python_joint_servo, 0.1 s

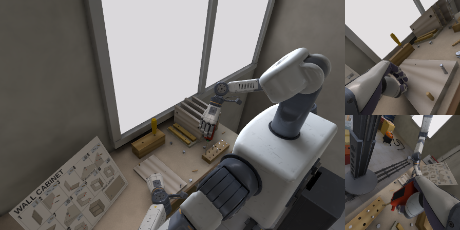R joints 69 64 -85 109 114 -65 -76, 407 -215 206, 0 2 -100, -34 94 2, 36, tips 11 23 124, 21 73 125, 4 75 125, -12 69 122, -28 71 109. L joints 15 48 -68 108 -36 -28 82, 442 112 33, 37 -22 -90, -78 45 -43, 2, tips 15 -39 123, 24 -56 125, 6 -56 125, -10 -41 66, -21 -39 59. Torso joints 919. Base. Camera -71 545 1031, 54 -55 -64, -69 -73 4
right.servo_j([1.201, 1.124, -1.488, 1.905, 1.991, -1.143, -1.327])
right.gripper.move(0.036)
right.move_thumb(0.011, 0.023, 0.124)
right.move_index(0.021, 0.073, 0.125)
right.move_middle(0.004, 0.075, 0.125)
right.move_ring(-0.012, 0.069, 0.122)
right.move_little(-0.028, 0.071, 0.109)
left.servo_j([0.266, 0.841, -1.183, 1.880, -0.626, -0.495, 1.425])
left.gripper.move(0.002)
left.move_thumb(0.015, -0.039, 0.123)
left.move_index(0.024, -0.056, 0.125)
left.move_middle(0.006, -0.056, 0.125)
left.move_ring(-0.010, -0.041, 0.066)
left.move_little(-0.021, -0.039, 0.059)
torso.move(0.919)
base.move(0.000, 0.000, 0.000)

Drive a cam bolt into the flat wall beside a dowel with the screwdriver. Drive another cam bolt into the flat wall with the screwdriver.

right.servo_j([1.210, 1.123, -1.482, 1.909, 1.996, -1.153, -1.315])
right.gripper.move(0.021)
right.move_thumb(0.016, 0.056, 0.113)
right.move_index(0.020, 0.056, 0.121)
right.move_middle(0.004, 0.063, 0.122)
right.move_ring(-0.012, 0.069, 0.121)
right.move_little(-0.028, 0.072, 0.109)
left.servo_j([0.259, 0.833, -1.182, 1.858, -0.637, -0.486, 1.431])
left.gripper.move(0.021)
left.move_thumb(0.013, -0.019, 0.127)
left.move_ring(-0.010, -0.041, 0.065)
left.move_little(-0.021, -0.039, 0.060)
